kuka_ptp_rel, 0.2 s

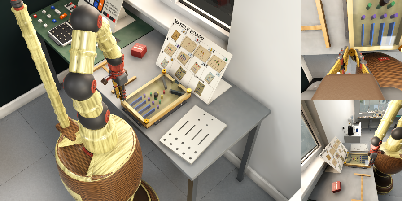R joints -33 -9 45 121 0 23 38, 309 183 80, 0 0 -100, -7 -100 0, 23. Torso joints 162. Camera -386 -840 1499, 42 48 -77, 71 -70 -5

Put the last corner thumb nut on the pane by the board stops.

PTP_REL {A1 0.08, A2 0.14, A3 0.18, A4 -0.04, A5 -0.01, A6 -0.30, A7 -0.08}
GRIP(0.5)
